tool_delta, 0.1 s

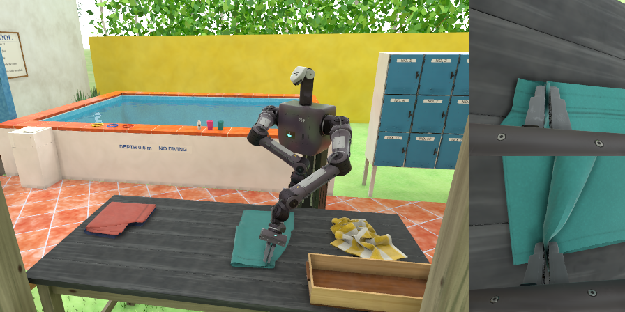R 287 872 1543, -24 97 2, -97 -24 8, 4. L 134 870 1117, -31 81 -50, -95 -31 8, 5. Base. Camera 898, 0 34 94, 100 1 0

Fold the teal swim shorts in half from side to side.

R500500500500500500516 L500500501500500500515
